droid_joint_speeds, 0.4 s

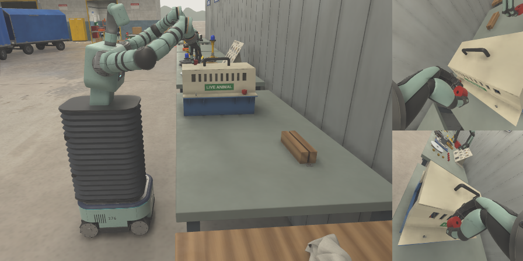R joints 90 69 -44 101 128 -91 28, 530 -160 307, 1 0 -100, 58 82 0, 22, tips 13 21 104, 17 55 105, 4 55 106. L joints 113 74 -63 104 121 -96 67, 533 169 368, 1 1 -100, -93 35 0, 21, tips 12 -22 105, 18 -55 106, 2 -56 105. Torso joints 179. Base. Camera 460 -1630 507, 4 93 -37, 100 -5 -2

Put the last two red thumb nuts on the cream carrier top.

[-0.41, 0.00, 0.00, 0.26, -0.46, 0.34, -0.11, 0.93, 0.000, 0.000, 0.000, 0.000, 0.000, 0.000, 0.000, 0.000, 0.000, -0.43, 0.07, -0.02, 0.38, -0.49, 0.42, 0.07, 0.93, 0.000, 0.000, 0.000, 0.000, 0.000, 0.000, 0.000, 0.000, 0.000, 0.000, 0.000, 0.000, 0.000]
